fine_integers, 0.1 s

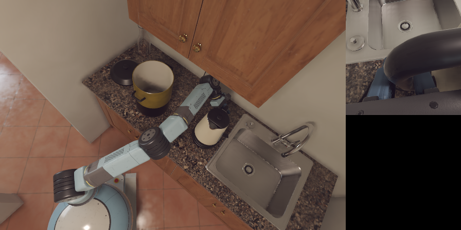R 472 -853 188, -57 -52 -63, -71 70 6, 28. Camera 31 -395 1123, 43 -14 -89, -10 -99 11
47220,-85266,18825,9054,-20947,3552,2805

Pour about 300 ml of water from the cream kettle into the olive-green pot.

45256,-81532,20696,9629,-20678,3239,16
